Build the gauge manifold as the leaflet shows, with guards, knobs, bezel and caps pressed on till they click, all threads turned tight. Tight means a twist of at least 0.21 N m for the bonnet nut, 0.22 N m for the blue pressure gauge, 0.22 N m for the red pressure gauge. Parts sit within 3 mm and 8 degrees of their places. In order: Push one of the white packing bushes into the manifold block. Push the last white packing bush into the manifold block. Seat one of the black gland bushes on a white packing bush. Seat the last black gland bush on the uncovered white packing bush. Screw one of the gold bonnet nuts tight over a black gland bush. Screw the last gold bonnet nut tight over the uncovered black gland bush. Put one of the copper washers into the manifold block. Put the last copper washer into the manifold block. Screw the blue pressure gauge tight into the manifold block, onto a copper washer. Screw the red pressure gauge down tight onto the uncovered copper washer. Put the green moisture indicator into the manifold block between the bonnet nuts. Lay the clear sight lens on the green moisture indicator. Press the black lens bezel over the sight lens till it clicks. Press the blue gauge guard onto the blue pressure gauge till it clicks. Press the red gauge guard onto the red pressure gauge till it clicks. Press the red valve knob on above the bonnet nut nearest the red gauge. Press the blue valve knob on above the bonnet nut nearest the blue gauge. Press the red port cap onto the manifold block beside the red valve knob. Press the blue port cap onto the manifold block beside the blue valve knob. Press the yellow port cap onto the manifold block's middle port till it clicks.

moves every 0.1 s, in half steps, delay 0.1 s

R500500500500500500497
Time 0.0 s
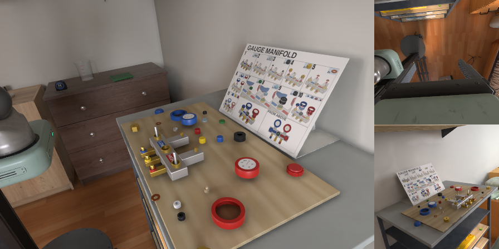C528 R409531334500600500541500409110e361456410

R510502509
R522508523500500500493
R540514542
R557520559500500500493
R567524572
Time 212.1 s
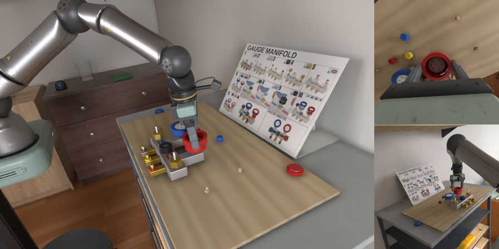C528 R499590398512599500498500400072e419498441

R500502500
hold
hold
R500508500
R500518500
R500522500
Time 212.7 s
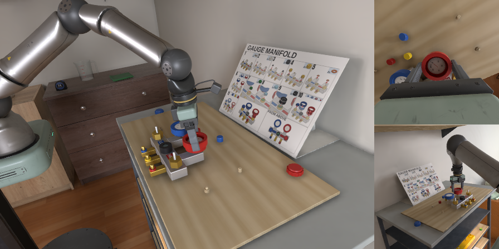C528 R499592398512599500498500400072e420499441

R500520500
R500524500
R500530500
R500532500
hold
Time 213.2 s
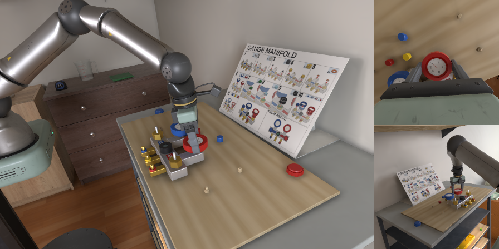C528 R499593398513599500498500400072e420499441

hold
R500514500e503510508
R500502500498500502515
R500500500
R500498500
R500498500500500500500
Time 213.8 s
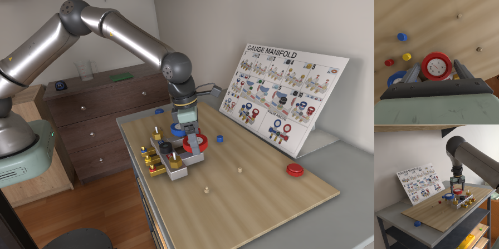C528 R499593398512599500498500400087e420500442

R500496500
R500480498
R504462497500500498496
R534464488500502490500
R567478476499502480495
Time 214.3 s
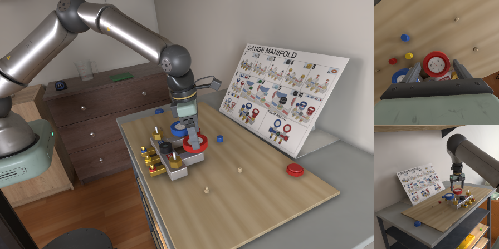C528 R504586396518598500497500400078e419498440

R586498469499502472500
R594510466499502468494
R597518463499504468500e533544466
R598520465499504468495
R598520465499502468500
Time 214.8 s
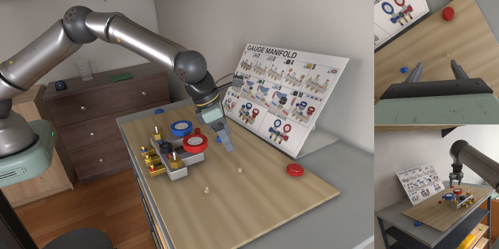C528 R530589387545589497494500400067e427508431

R597520463498502466495
R598522465498504466500
R596522465497504468495
R592524466497502468500
R584526469499502470500
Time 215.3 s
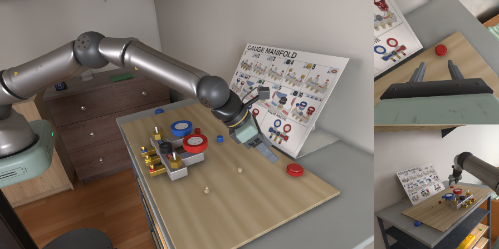C528 R553595378567574494492500400057e435526417

R565522477498502478500
R542518485498502486500
R521508494501500492500
R508504497
R502500500500500498500
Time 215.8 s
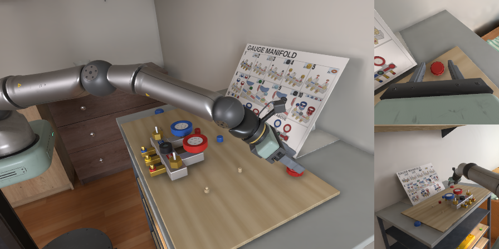C528 R564598374575566494491500400057e437539409

hold
hold
hold
R500512500
R500524500
R500528500
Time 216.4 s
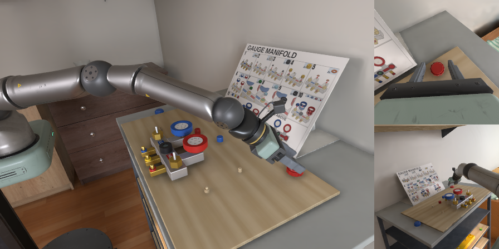C528 R564600374575566493491500400057e437540409

R500524500
R500516498
R502504498500500500473
hold
R500500502
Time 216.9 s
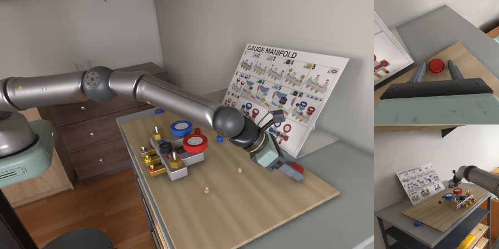C528 R564604374575566493491500400040e437543408

hold
R498498500
R490482500500504500500
R476460502500508500500e497436539
R452440506500516500500
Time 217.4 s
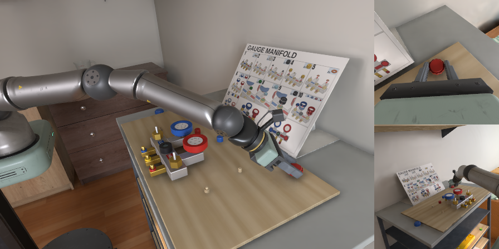C528 R562601374575565492489500401040e437535412

R428430506500522500500
R408438510500528502500
R394456510500534502500
R386474511498538502500
R382486510500538502500e449432580
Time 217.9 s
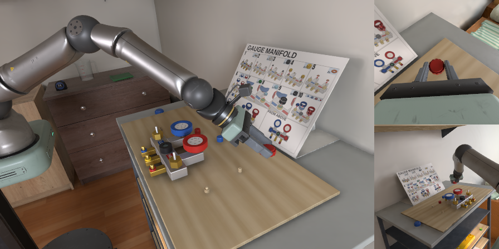C528 R536586377570566471461500408040e425503431

R382494510500538500500e451456592
R379496506498538500500e453488620
R378494511498540502500e454522646
R380492508500540502500e453550654
R384492508500538500500e454570644
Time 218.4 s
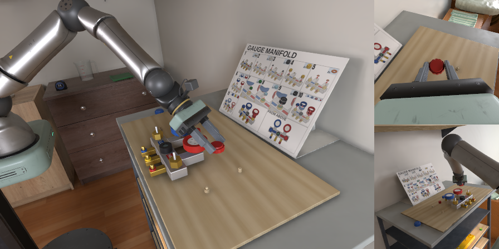C528 R506584380556566451434500425040e412501462

R394492510498536498500
R420496506498528498500
R448502503498518500500
R473504498498510502500
R492502501
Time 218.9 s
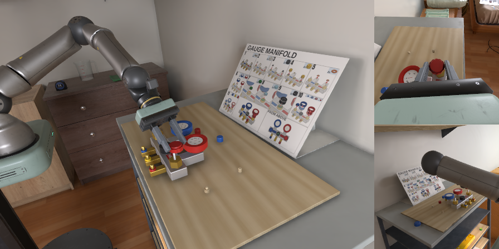C528 R484583382542566437417500444040e403514482

R500502500500500500500
R502500500
hold
hold
hold
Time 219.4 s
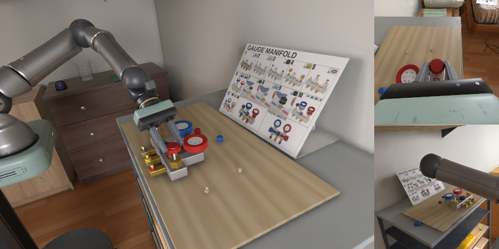C528 R484583382542566437417500444040e403514482

R500502502
R502504502
R502506500
R500506500
R498510500
R500512500
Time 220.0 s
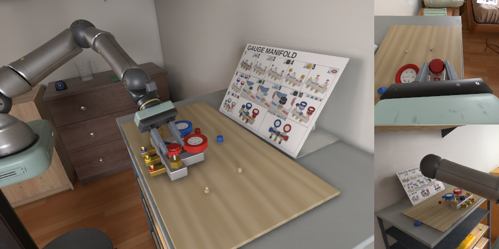C528 R484585382542566437417500444040e404514482

R500508500
R500504500
hold
hold
R500504500
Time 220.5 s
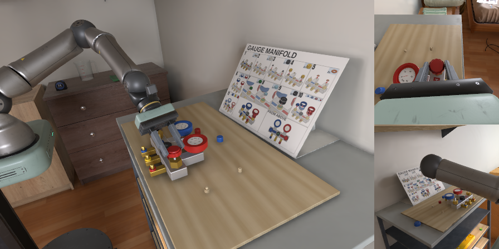C528 R484587382542566437417500444040e404514482

R500510500
R500516500
R500520500
R500522502
R500528502
